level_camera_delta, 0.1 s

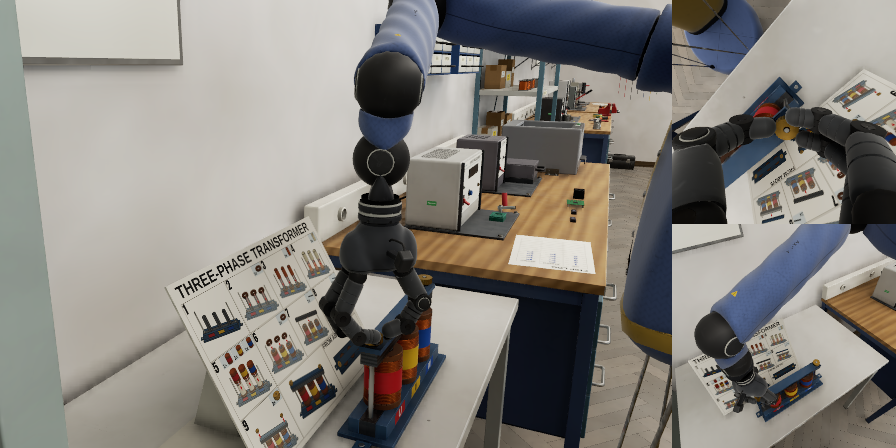R 63 386 802, 0 100 0, -95 0 -32, 16, tips 0 -21 158, 15 11 157, -15 26 162. Base. Camera 551, 0 26 97, 100 -1 0

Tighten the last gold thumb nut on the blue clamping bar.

R500501503500496500514t500493500i500513501m500506499 B500500500
